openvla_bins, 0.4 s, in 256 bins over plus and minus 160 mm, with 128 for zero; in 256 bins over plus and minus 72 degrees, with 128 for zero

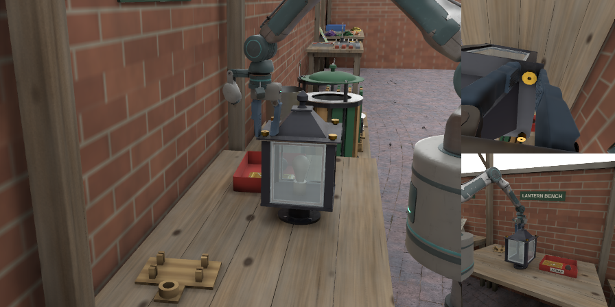R 88 -64 1522, 1 96 29, -94 -9 34, 32. Base. Camera 684, -1 -96 -29

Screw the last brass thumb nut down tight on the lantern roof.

130 131 119 127 43 103 92 128 128 128
